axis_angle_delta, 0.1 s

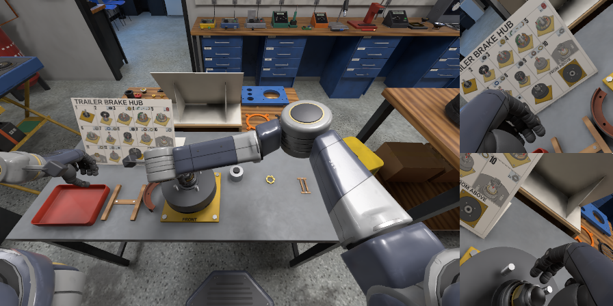R 443 150 169, 0 1 -100, 100 -9 0, 56, tips 15 12 124, 24 83 125, 6 83 125, -10 40 66, -21 39 60. L 382 411 237, 0 1 -100, -100 0 0, 22, tips 15 -28 124, 21 -65 126, 4 -66 125, -13 -66 122, -28 -68 109. Base. Head 0 50. Camera 110 2 674, 64 0 -77, 0 -100 0

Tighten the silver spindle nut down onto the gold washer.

right position: 0.0 0.1 -0.1; rotation: -0.08 0.01 1.00 7.5; gripper: 5.0; thumb: 0.0 0.5 0.0; index: 0.0 -0.2 0.0; middle: 0.0 -0.2 0.0; ring: 0.0 0.0 0.0; little: 0.0 0.0 0.0
left position: 0.0 0.1 0.0; rotation: -0.87 -0.13 0.47 0.1; thumb: 0.1 0.0 0.0; index: 0.0 0.0 0.0; middle: 0.0 0.0 0.0; ring: 0.0 0.0 0.0; little: 0.0 0.0 0.0
base: 0.0 0.0 0.0
